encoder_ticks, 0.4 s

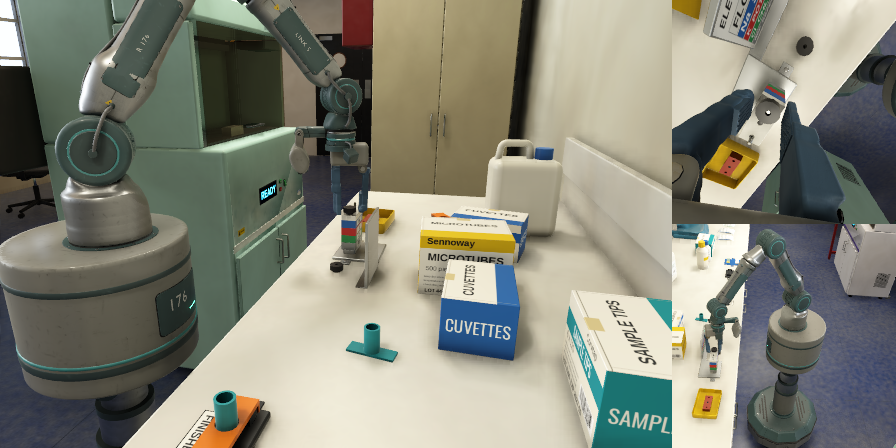R joints -29 25 115 0 40 -71, 454 233 119, 0 0 -100, -98 -17 0, 38. Torso joints 254. Camera 626 -776 399, -17 94 -30, 98 18 -1
1720,2336,3353,2046,2499,1240,38,254

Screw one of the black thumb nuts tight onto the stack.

1744,2339,3349,2049,2498,566,38,254
